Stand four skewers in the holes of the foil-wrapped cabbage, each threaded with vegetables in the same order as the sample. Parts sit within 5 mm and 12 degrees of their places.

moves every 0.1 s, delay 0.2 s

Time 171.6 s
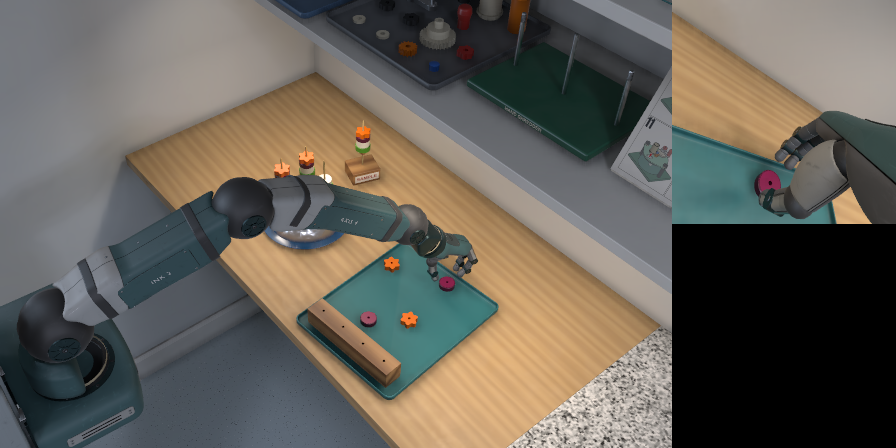C544 R558821539499600506593499536037t515521624i521572626m504573625e463727489

hold
hold
R500504500
R500508499
R500509499
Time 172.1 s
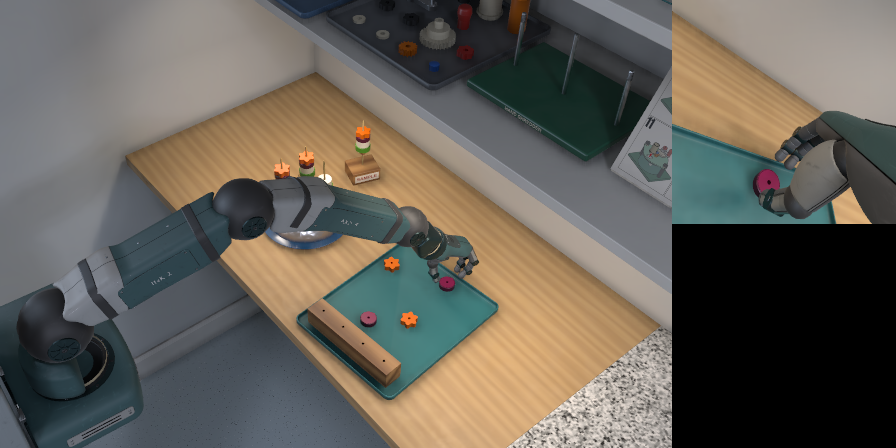C544 R558821539500600506593498536037t515521624i521572626m504573625e463727488

R500508500
R499506500
R499504500
R497501499
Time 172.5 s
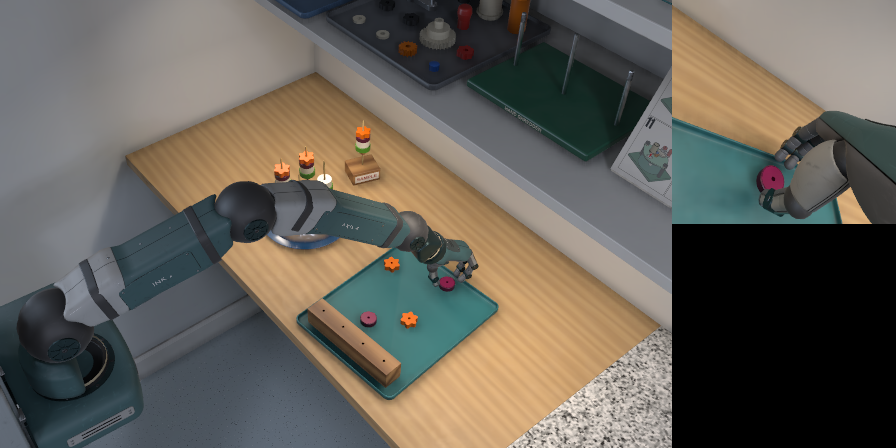C544 R558825539500600506593498536037t515521624i521572626m504573625e464729489

R495500498
R495499498
hold
R500501500
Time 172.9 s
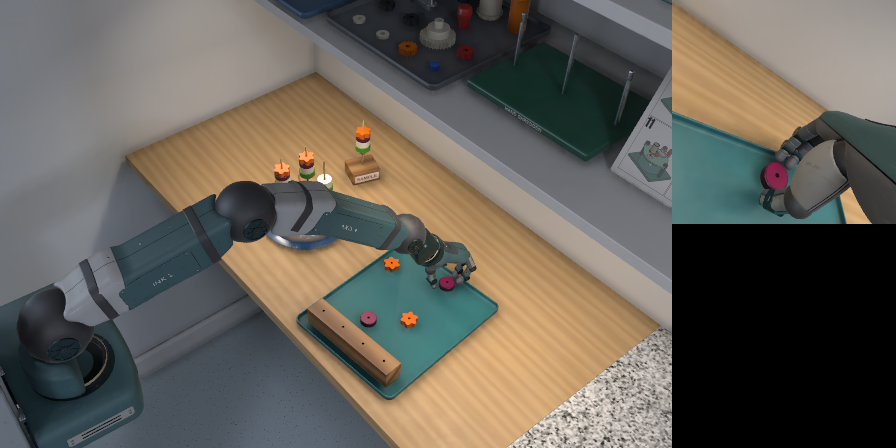C544 R557825538500600506593498536037t515521624i521572626m504573625e464728489

R501503500
R501504500
R500504500
R500502500
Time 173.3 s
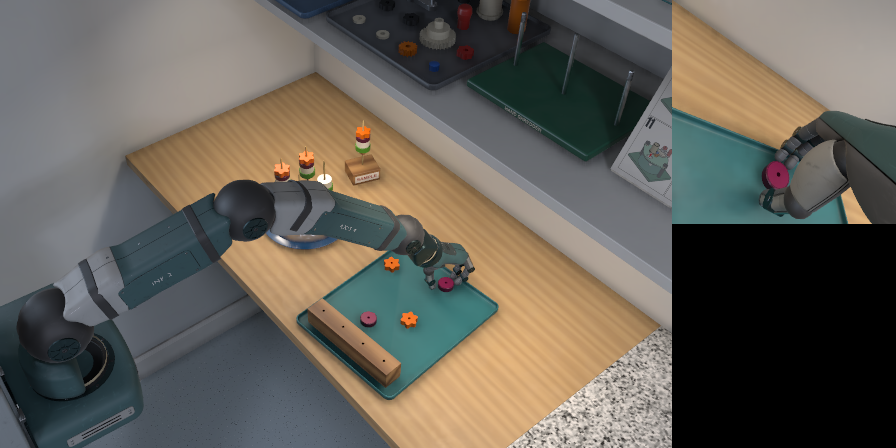C544 R557826538500600506593498536037t515521624i521572626m504573625e464728489

hold
Rt500507500i500494500m500495500
hold
Ri500494500m500495500
